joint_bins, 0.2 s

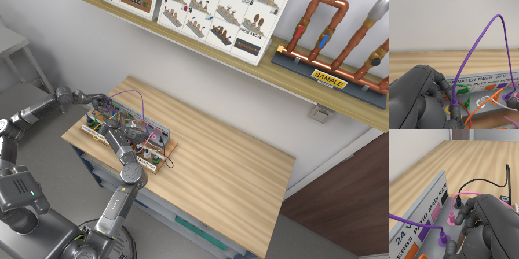R joints 101 -5 -99 62 50 -104 164, 656 -4 950, 65 2 -76, 4 -100 0, 15, tips 16 25 107, 17 68 108, 6 44 74, -10 40 64, -21 39 59. L joints 87 52 -63 85 93 -54 46, 632 205 1032, 2 -70 -72, -100 -4 1, 2, tips 18 -34 106, 18 -56 108, 7 -45 63, -10 -43 56, -22 -42 51. Torso joints 222. Base. Camera 132 -484 2035, 53 19 -83, 48 -87 10

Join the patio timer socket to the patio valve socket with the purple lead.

136 136 140 141 127 119 118 39 128 128 128 128 128 128 128 128 128 128 128 129 128 128 128 129 127 126 131 121 130 137 0 128 128 128 128 128 128 128 128 128 128 128 128 128 128 128 127 127 128 128
